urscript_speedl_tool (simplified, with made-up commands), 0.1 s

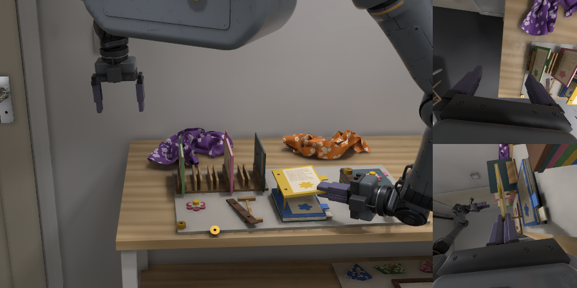R 257 646 1315, -85 7 52, 9 100 1, 6. L -236 505 1491, 5 100 5, 100 -5 -1, 94. Base. Camera 731, 0 38 93, 100 -1 0

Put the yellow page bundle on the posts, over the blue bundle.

right: speedl(in_tool([0.002, 0.020, -0.003, -0.01, 0.08, 0.02]), a=5)
right: rq_move(255)
left: speedl(in_tool([0.000, 0.000, 0.000, 0.00, 0.00, 0.00]), a=5)
left: rq_move(0)
set_base([0.000, 0.000, 0.00])
